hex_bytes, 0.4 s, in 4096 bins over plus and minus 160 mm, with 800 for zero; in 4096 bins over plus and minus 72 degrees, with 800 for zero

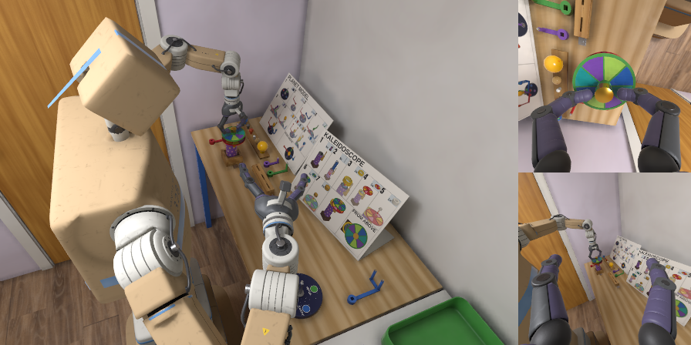R 46 566 575, -2 7 100, 98 21 0, 126, tips 0 -74 146, 0 74 147. L -91 901 1164, 0 100 0, -81 0 -59, 33, tips 0 25 130, 0 -25 130. Base. Camera 1098, 1 70 71, 100 -2 0

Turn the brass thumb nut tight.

800800800800800800000800800800800800800800800800800800800D2C8007B480080083E801800800800
